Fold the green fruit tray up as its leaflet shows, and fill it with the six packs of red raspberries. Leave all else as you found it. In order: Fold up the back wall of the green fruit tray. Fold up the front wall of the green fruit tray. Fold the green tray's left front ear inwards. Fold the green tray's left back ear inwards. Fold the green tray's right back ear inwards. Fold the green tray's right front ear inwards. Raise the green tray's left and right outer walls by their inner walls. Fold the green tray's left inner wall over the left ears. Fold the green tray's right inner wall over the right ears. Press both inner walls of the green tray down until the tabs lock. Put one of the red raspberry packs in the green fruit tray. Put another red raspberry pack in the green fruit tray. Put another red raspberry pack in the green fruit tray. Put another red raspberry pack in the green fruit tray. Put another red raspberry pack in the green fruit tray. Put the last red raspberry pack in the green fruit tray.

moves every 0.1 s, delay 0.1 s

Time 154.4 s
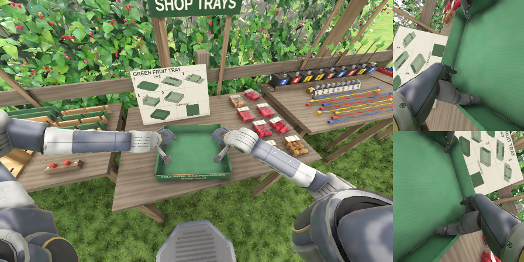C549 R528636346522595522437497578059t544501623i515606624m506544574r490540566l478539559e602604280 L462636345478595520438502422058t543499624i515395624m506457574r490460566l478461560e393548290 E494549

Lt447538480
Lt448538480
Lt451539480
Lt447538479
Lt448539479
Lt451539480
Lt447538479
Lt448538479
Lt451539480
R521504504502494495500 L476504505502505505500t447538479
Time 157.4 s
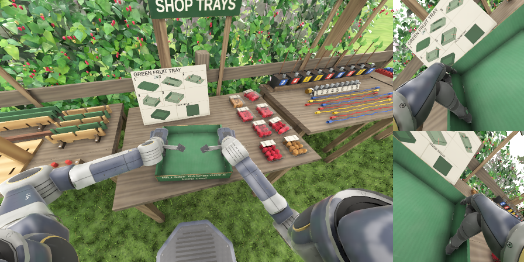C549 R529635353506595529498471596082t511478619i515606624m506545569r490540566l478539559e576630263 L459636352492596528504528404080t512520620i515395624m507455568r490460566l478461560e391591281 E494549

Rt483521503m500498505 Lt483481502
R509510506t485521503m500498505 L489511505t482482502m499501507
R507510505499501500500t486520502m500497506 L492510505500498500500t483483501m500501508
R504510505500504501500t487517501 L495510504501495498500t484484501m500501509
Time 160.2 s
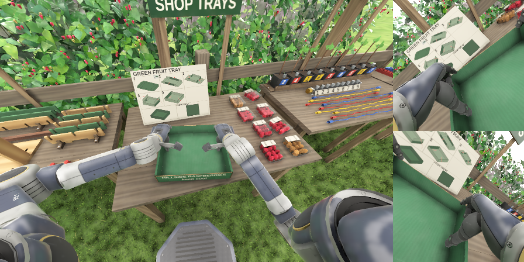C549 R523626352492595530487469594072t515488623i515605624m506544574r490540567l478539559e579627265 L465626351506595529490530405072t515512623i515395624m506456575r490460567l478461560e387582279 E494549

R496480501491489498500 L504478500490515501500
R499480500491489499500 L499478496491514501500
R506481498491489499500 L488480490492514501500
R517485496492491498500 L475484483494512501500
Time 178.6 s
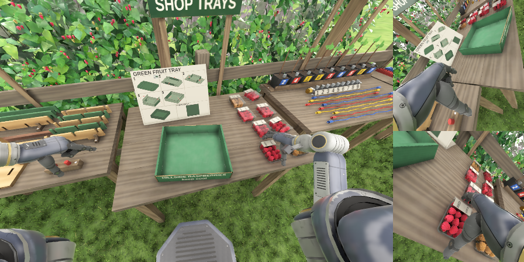C549 R590635338500600500477500597096t515471614i521620615m504621616r488621612l472618592e591623247 L394605307509599511437514423072t515512623i515395624m506456575r490460567l478461560e377568208 E494549

R501500499t500500499i500498500
Rt500503502i500495503m500498501r500493505l500494506
Rt500504502i500495503m500495503r500496503l500497503
Rt500502502r500496503l500496503
Rt500501500i500501499m500496503r500496503l500495504
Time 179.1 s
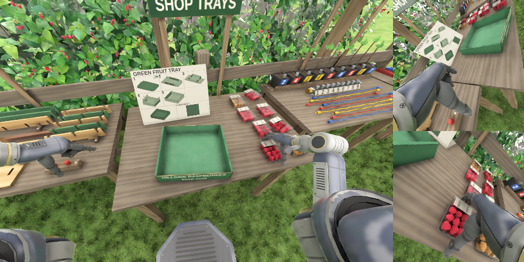C549 R591636338500600500477500597096t515475616i521616618m504617618r488616616l472614595e591623247 L394605307509599511437514423072t515512623i515395624m506456575r490460567l478461560e377568208 E494549

Rt500502501i500502499m500496503r500496503
Rt500504502m500496503r500495503l500495504
Rt500504503m500496503r500494503l500494504
Rt500504503m500495503r500494503l500493504
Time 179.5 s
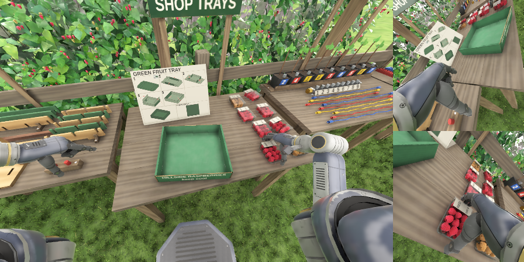C549 R591636338500600500477500597096t515478617i521617617m504612622r488612619l472608600e591623247 L394605307509599511437514423072t515512623i515395624m506456575r490460567l478461560e377568208 E494549

Rt500504503m500495503r500495502
Rt500506503m500495502r500495501l500498501
Rt500507503m500495501r500495500l500501500
Rt500502500m500499500r500501500
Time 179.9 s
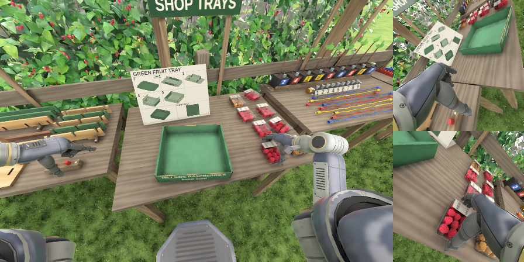C549 R591636338500600500477500597096t515482620i521617617m504607625r488606621l472602603e591623247 L394605307509599511437514423072t515512623i515395624m506456575r490460567l478461560e377568208 E494549

Rt500506502i500498501m500499500r500501501l500502499
Rt500510503i500496502m500498501r500500501
Rt499513504i500494503m500495501
Rt499511503i500496502r500497501
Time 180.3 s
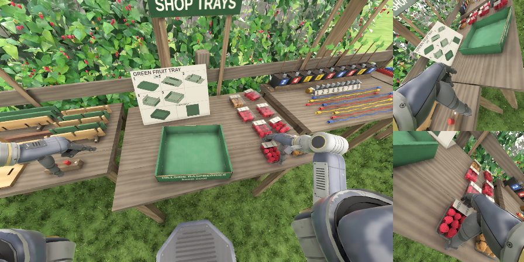C549 R591636338500600500477500597096t515484621i521616618m504608625r488608621l472604603e591623247 L394605307509599511437514423072t515512623i515395624m506456575r490460567l478461560e377568208 E494549

Ri500497501m501492501r500496501
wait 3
Rt498510502
R501500500
hold
hold
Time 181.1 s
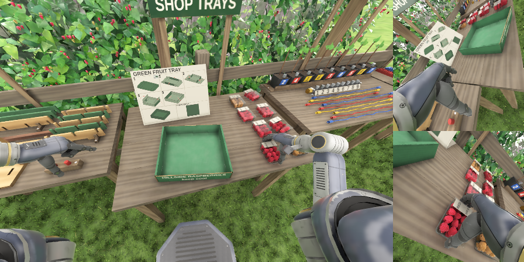C549 R591636338500600500477500597096t516486622i521611620m504609625r487608621l471604602e591623247 L394605307509599511437514423072t515512623i515395624m506456575r490460567l478461560e377568208 E494549

hold
hold
hold
Rt497508502i500498501r501495501
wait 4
R500479499t497508502i500499500r501497501e515489504
R499458499500499500500
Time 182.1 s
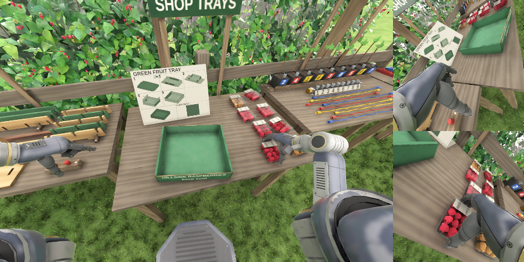C549 R591635338500600500477500597096t515485622i521611620m504608625r488608621l471604602e591623247 L394605307509599511437514423072t515512623i515395624m506456575r490460567l478461560e377568208 E494549

R491452497501496500500
R480458495501493500500
R467474493500488500500
R457490491500484500500r500495501e502497510 L500500499
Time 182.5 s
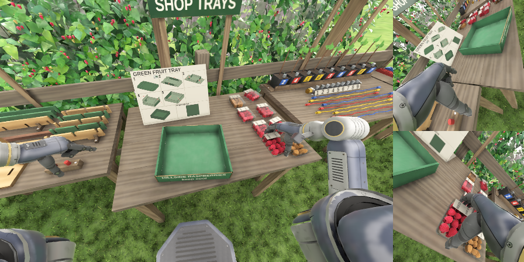C549 R582615336501600501466499594096t514485622i521611620m504608625r488608621l471604602e602614255 L394605307509599511437514423072t515512623i515395624m506456575r490460567l478461560e377568208 E494549

R453498489500483501500e499500508
R453499489500483501500e497501510
R453499490500483500500e496501513
R453500490500483500500t499508502r500497501e496500516
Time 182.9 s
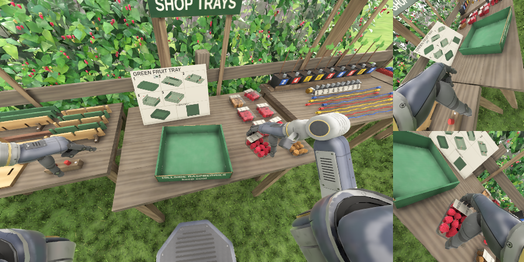C549 R564615332500600501445499584096t514485622i521610620m504608625r488608621l471604602e601614257 L394605307509599511437514423072t515512623i515395624m506456575r490460567l478461560e377568208 E494549

R453500489500482500500e496499518
R453500489500482500500e496498521
R454499490500483501500e495497524
R453499490500483501500e494496526
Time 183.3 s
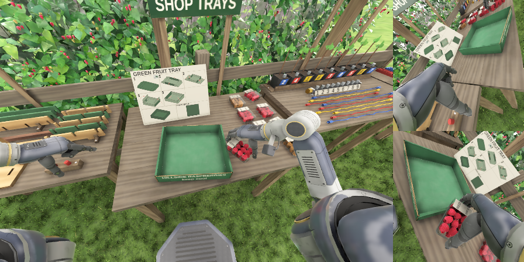C549 R542615328501600501425500566096t514485622i521610620m504608625r488608621l471604602e600614265 L394605307509599511437514423072t515512623i515395624m506456575r490460567l478461560e377568208 E494549

R453499490500483500500e492494529
R453500489500483500500e489494531
R454500490500483501500t500508502r500496501e487493532
R454499490500483501500e484492533
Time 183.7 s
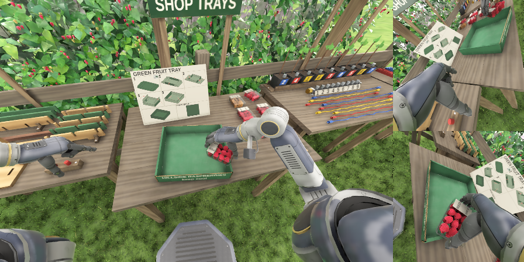C549 R521615323501600500410500544096t514485622i521610620m504608625r488608621l471604602e596611278 L394605307509599511437514423072t515512623i515395624m506456575r490460567l478461560e377568208 E494549

R454499489500483500500e480491534
R453499489500483501500e477490533
R453499490500483501500
R454499490501483501500
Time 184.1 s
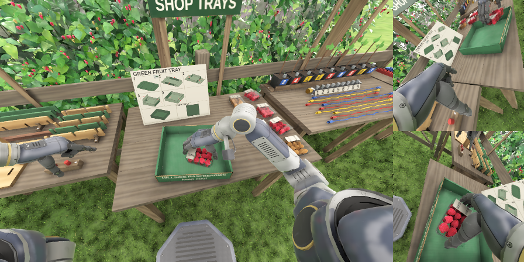C549 R500615319500600500402500518096t516485622i521611620m504608625r487608621l471604602e588607294 L394605307509599511437514423072t515512623i515395624m506456575r490460567l478461560e377568208 E494549

R454499490501483501500
R457499491500484500500
R474499493500490500500
R493499497
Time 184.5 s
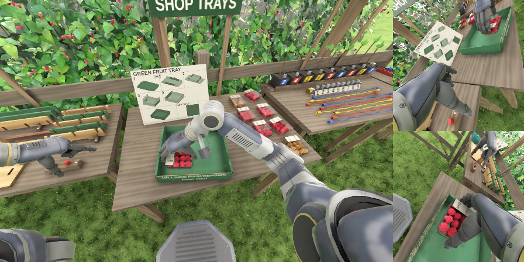C549 R481615315501600500400501494096t516485622i521611620m504608625r487608621l471604602e573602306 L394605307509599511437514423072t515512623i515395624m506456575r490460567l478461560e377568208 E494549

hold
hold
hold
hold
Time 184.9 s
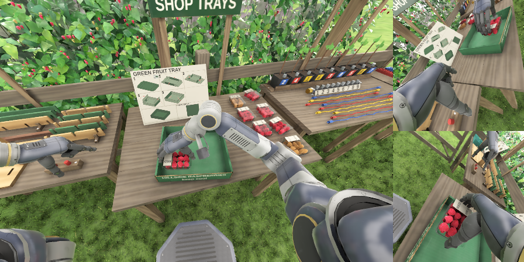C549 R480615315500600501400500493096t516485622i521611620m504608625r487608621l471604602e571602307 L394605307509599511437514423072t515512623i515395624m506456575r490460567l478461560e377568208 E494549

Rt497508502m500492502r501496501
hold
hold
hold
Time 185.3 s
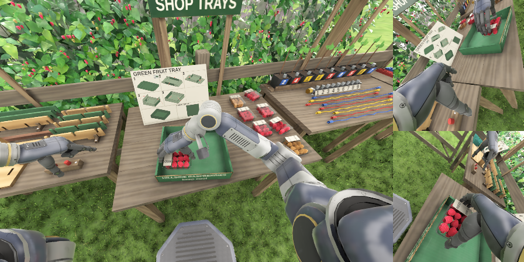C549 R480615315500600501400500493096t515485622i521611620m504608625r488608621l471604602e571602307 L394605307509599511437514423072t515512623i515395624m506456575r490460567l478461560e377568208 E494549

hold
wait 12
R500515499
R500530500e505515487
R501533499e506516485
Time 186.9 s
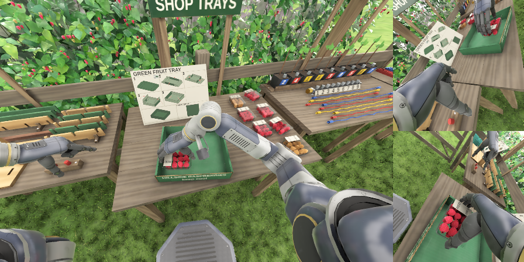C549 R480620315501600500400501493096t515485622i521611620m504608625r488608621l471604602e572605304 L394605307509599511437514423072t515512623i515395624m506456575r490460567l478461560e377568208 E494549

R502530499e505515485
R501526496e503513486
R501520495t499506502m501494501r500497501
R501510496t500502500m500498500r500499500
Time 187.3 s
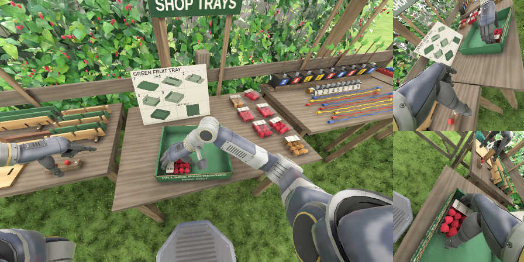C549 R480632315500600500400500493096t515485622i521611620m504608625r488608621l471604602e574610299 L394605307509599511437514423072t515512623i515395624m506456575r490460567l478461560e377568208 E494549

R501502498t500500499i500501500m500501500r500501500
Rt500499499i500503498m500503499r500503499l500502498
R501499499t500497498i500504497m500504498r500504498l500504497
Rt500496498r500504497
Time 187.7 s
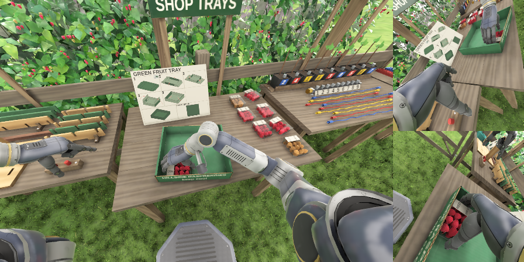C549 R480634314500600501400500493096t515483620i521612619m504610625r488610620l472604602e574612298 L394605307509599511437514423072t515512623i515395624m506456575r490460567l478461560e377568208 E494549

Rt500496498i500502500m500506496r500505496l499509494
Rm500504496l499509494
Ri500499502
Rl500502498
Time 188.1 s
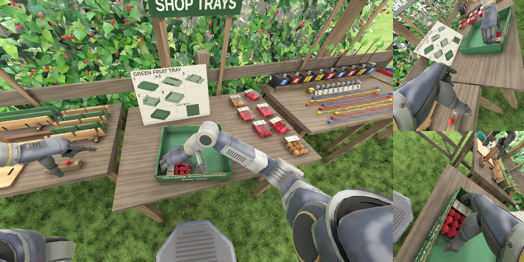C549 R480634314500600501400500493096t515479618i521615618m504615621r488615617l471611598e574612298 L394605307509599511437514423072t515512623i515395624m506456575r490460567l478461560e377568208 E494549

hold
Ri500501500
Ri500501500
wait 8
R501477499
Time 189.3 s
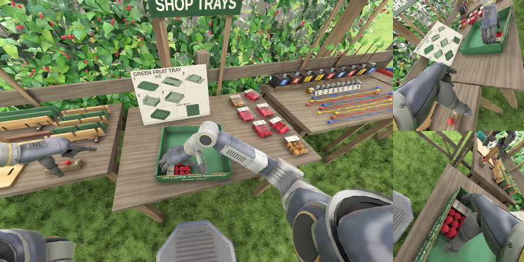C549 R480634314500600501400500493096t515479618i521615619m504616620r488615616l471613596e574612298 L394605307509599511437514423072t515512623i515395624m506456575r490460567l478461560e377568208 E494549

R503456501500501500500
R514455506500505500500
R527466512500509500500i500500499r500501500e516486505
R538481519500513501500e526495492
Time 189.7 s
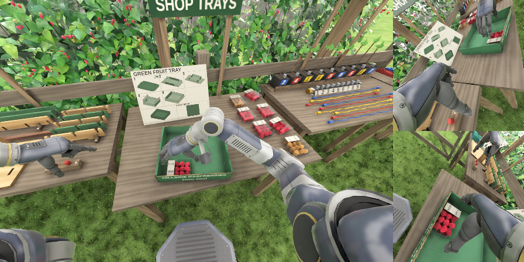C549 R486617317500600501400500500096t515479618i521615619m504616620r488616616l471613596e577604303 L394605307509599511437514423072t515512623i515395624m506456575r490460567l478461560e377568208 E494549

R545495523500516501500e529504480
R548501524500517500500
R548502525500516499500t500499499i500501500l501501499
R547502525500516499500
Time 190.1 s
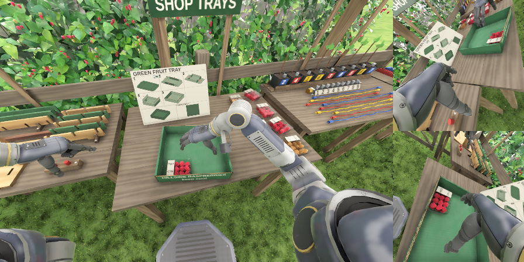C549 R506616328500600501403500525096t515479618i521615618m504616620r488616616l472613596e588607293 L394605307509599511437514423072t515512623i515395624m506456575r490460567l478461560e377568208 E494549

R547501525500517500500
R548501524500517500500e517502479
R548502524500517500500t500499499i500501499m500501499r500501499l500501500e515500481
R547502525500517500500t500499500e512499484
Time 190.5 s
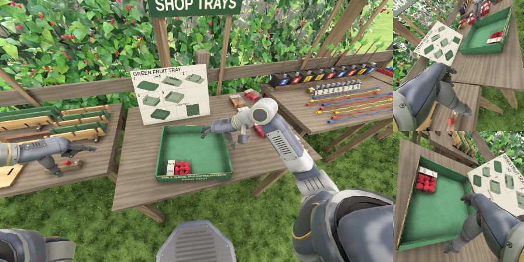C549 R527617339500600500413499550096t515478617i521616618m504616619r488617616l472614595e596608283 L394605307509599511437514423072t515512623i515395624m506456575r490460567l478461560e377568208 E494549

R547501525500516500500
R547501525500516499500
R547501524500517499500t500499500m500501500r500501500
R547501524501517500500t500499499
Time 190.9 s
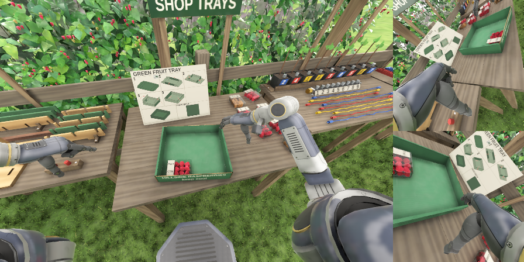C549 R548618351500600500429500570096t515477617i521617617m504617619r488618615l472615595e600608278 L394605307509599511437514423072t515512623i515395624m506456575r490460567l478461560e377568208 E494549

R548501525501517500500e508494495
R547501525500517500500e509492498
R547502524500517499500i500501499m500501499r500500499l500501499e507492500
R547502524500516499500e505492502
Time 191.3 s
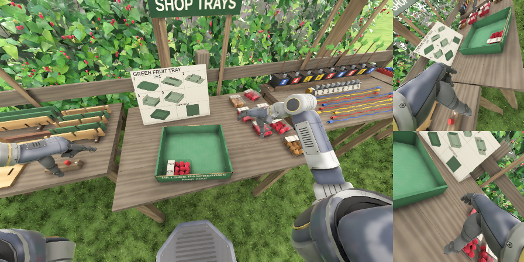C549 R566618361499600500447500585096t515477616i521617617m504618619r488618615l472615595e602606277 L394605307509599511437514423072t515512623i515395624m506456575r490460567l478461560e377568208 E494549

R547501525501516500500e505491504
R546501524501517500500
R544500522501516499500
R526500513500509499500
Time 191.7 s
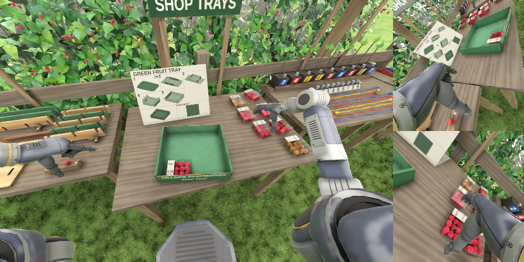C549 R587619372500600500470500595096t515477616i522618616m504619618r487618614l472615594e604602278 L394605307509599511437514423072t515512623i515395624m506456575r490460567l478461560e377568208 E494549

R508500504500503500500
hold
hold
hold
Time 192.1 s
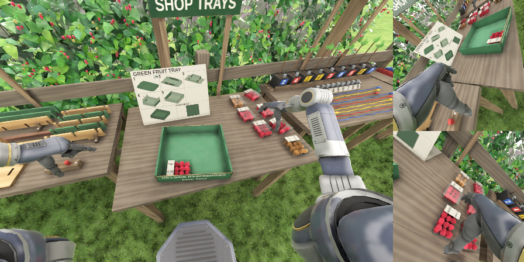C549 R591619374500600500475500597096t515477616i522618616m504619618r487618614l472615594e605601280 L394605307509599511437514423072t515512623i515395624m506456575r490460567l478461560e377568208 E494549

hold
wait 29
R500502499
R501515498
R501530498
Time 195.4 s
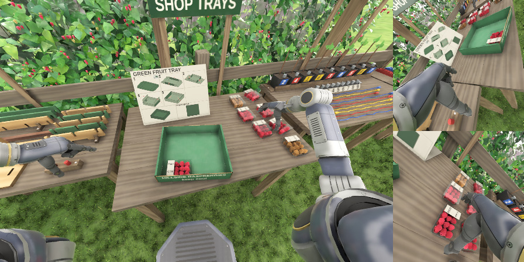C549 R591620374500600500475500597096t515477616i522618616m504619618r487618614l472615594e604602279 L394605307509599511437514423072t515512623i515395624m506456575r490460567l478461560e377568208 E494549

R501534499
R501531499e494512492
R500520499e497506495
R500508499
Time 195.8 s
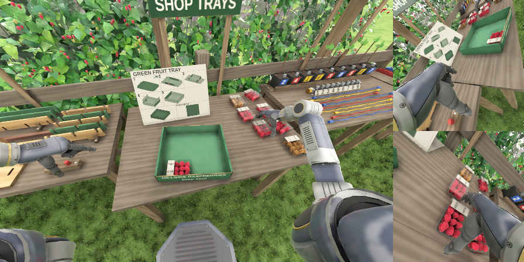C549 R592633374500600500475500597096t515477616i522618616m504619618r487618614l472615594e601607276 L394605307509599511437514423072t515512623i515395624m506456575r490460567l478461560e377568208 E494549

R500502499
hold
hold
Rt500501501i500497502m500496503r500497502l500497503
Rt500505503i500496503m500495504r500496503l500496504
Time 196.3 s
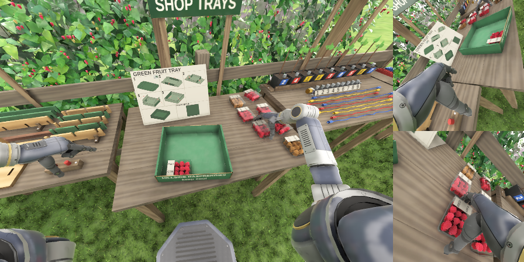C549 R591636374500600500475500597096t515477616i522618616m504619618r487618614l472615594e601608276 L394605307509599511437514423072t515512623i515395624m506456575r490460567l478461560e377568208 E494549

Rm500495503l500495504
Ri500496503m500494503r500496503l500495504
Ri500495503m500494503r500496503l500496503
Ri500495503m500495503r500495503l500496503
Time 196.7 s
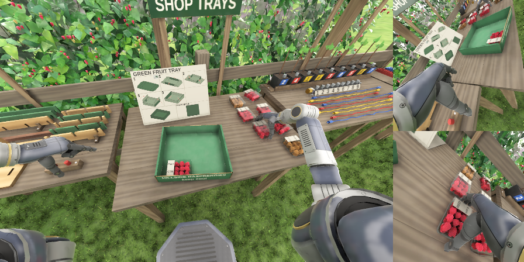C549 R591636374500600500475500597096t515481619i521614619m504613622r488614617l472610598e601608276 L394605307509599511437514423072t515512623i515395624m506456575r490460567l478461560e377568208 E494549

Rt500501501i500494504m500495503r500495503l500493504
Rt500504503i500495503m500495502r500494502
Ri500498501m500494501r500495501
Rt500503501i500498501m500499500r500494500l500499501
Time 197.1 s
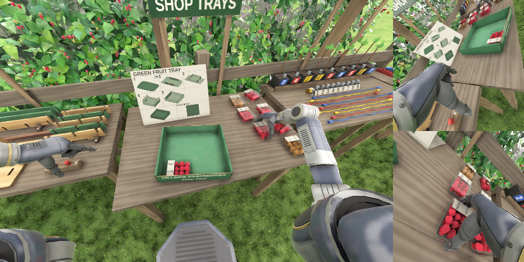C549 R591636374500600500475500597096t515481620i521609623m504607625r488608621l472602603e601608276 L394605307509599511437514423072t515512623i515395624m506456575r490460567l478461560e377568208 E494549

Rt500508502i500496501m500499500r500499500l500499501
Rt500513503i499494502m500498500r500498501
Rt499514503i499493502m500497500r500497501
Rt499511503i500492503m500495501
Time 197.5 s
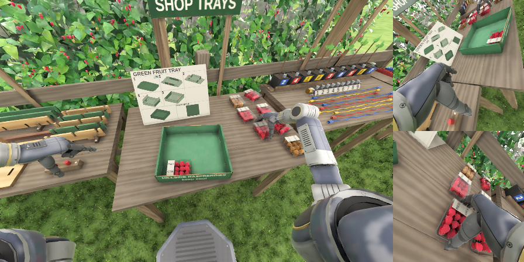C549 R591636374500600500475500597096t516484621i521609623m504607625r487607621l472601604e601608276 L394605307509599511437514423072t515512623i515395624m506456575r490460567l478461560e377568208 E494549

Rt498509502i500491503m501494501r500499500
Ri500490503r501495502
hold
Ri500491503r501499500
R500500499501499500500i500492503m500494501r500498501
hold
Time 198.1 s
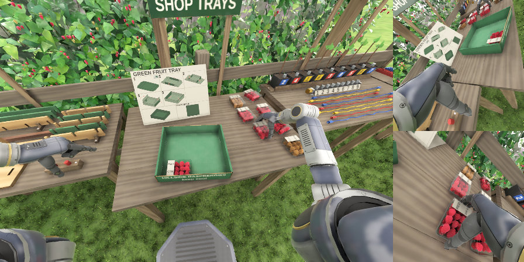C549 R591636374500600500474500597096t515484621i521609623m504607625r488608621l472601604e601608276 L394605307509599511437514423072t515512623i515395624m506456575r490460567l478461560e377568208 E494549

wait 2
Rt498509502r500496501
hold
R501498499
R501480499
R500458499
R491450493500496500500
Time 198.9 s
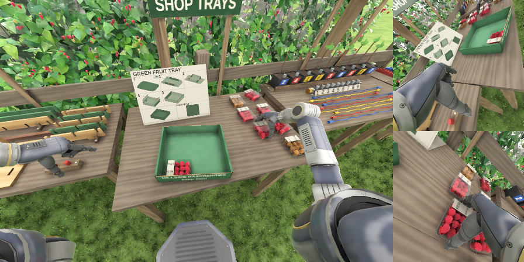C549 R591630374500600500474500597096t515484621i521609623m504607625r487607621l472601604e603604277 L394605307509599511437514423072t515512623i515395624m506456575r490460567l478461560e377568208 E494549

R481457486500491500500e510484505
R473474479500486500500
R467490474500483500500t497508502i500490503
R464498473500482500500
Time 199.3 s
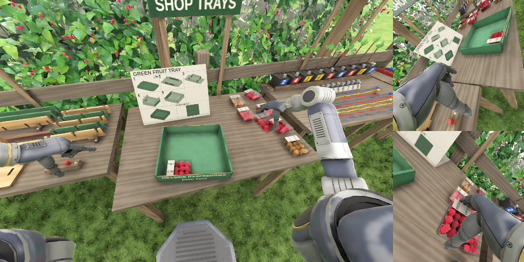C549 R582615367500600501459500591096t515484621i521609623m504607625r487607621l472601604e605602277 L394605307509599511437514423072t515512623i515395624m506456575r490460567l478461560e377568208 E494549

R464500473500481500500
R464500473499481500500
R464500473499482501500i500493502r501497501e497505497
R463500473500482501500e497504498
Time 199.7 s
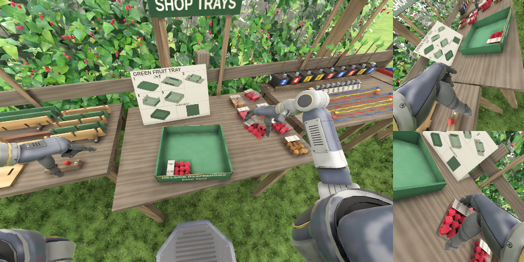C549 R566615355501600501435500576096t514483621i522608623m504607625r488607621l472601604e603605275 L394605307509599511437514423072t515512623i515395624m506456575r490460567l478461560e377568208 E494549

R464499472500481500500e496505500
R464499472500481500500e495504503
R464500473500482500500t500509502e495504504
R464500473499482500500e494503506
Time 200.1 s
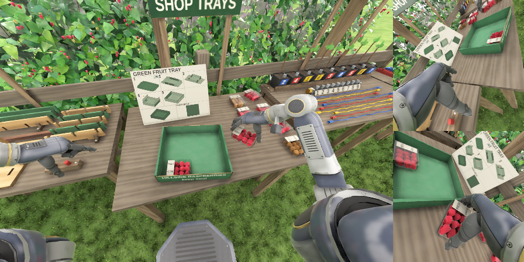C549 R550615343501600501416500554096t514484621i522608623m504607625r488607621l472601604e601608276 L394605307509599511437514423072t515512623i515395624m506456575r490460567l478461560e377568208 E494549

R464499473499481501500e493502508
R464499473500481501500e493502510
R464500473500482500500e492501512
R464500473500482500500t497507501i499491503r500496501
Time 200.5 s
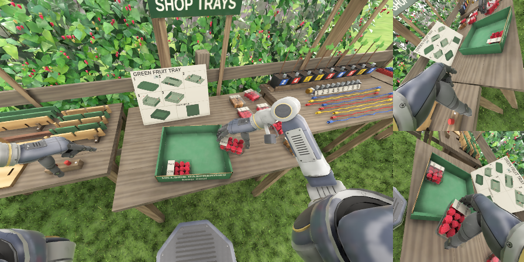C549 R535615333500600501405500531096t516484621i522609623m504607625r488607621l472601604e599608279 L394605307509599511437514423072t515512623i515395624m506456575r490460567l478461560e377568208 E494549

R464499473500481500500
R465499473500481500500
R467500474499483500500
R479500483499489501500
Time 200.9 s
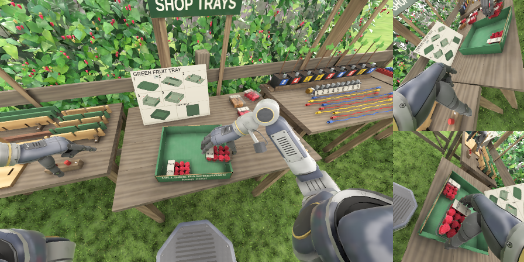C549 R519615321501600501400501503096t515484621i521609623m504607625r488607621l472601604e594608286 L394605307509599511437514423072t515512623i515395624m506456575r490460567l478461560e377568208 E494549

R493499494
hold
hold
hold
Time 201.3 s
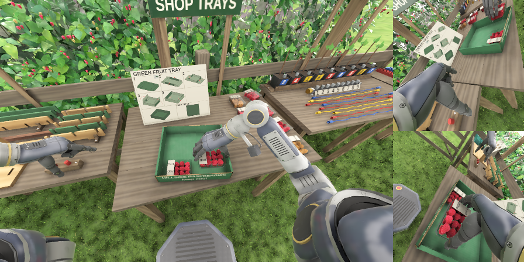C549 R513615317500600500400500493096t515484621i521609623m504607625r488607621l472601604e592608289 L394605307509599511437514423072t515512623i515395624m506456575r490460567l478461560e377568208 E494549

hold
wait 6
Ri501491503
hold
hold
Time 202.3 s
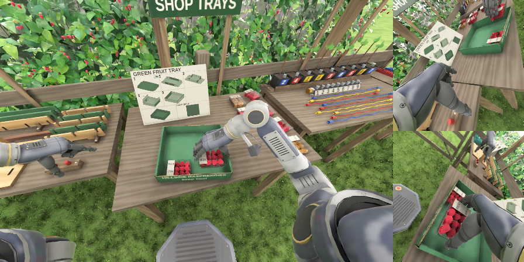C549 R513615317500600500400500493096t515484621i521609623m504607625r488607621l472601604e592608288 L394605307509599511437514423072t515512623i515395624m506456575r490460567l478461560e377568208 E494549

hold
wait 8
R501514499
R501529499e500514482
R501533499
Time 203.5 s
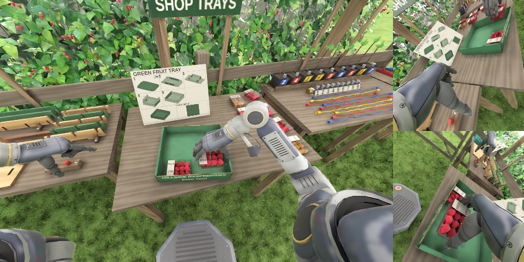C549 R513620317500600500400500493096t515484621i522609623m504607625r488607621l472601604e592611284 L394605307509599511437514423072t515512623i515395624m506456575r490460567l478461560e377568208 E494549

R501531498501500500500
R501526496
R501519494t499506501i500493502m500495501r500497501
R501510496t500502501i500498501m500498501r500499500
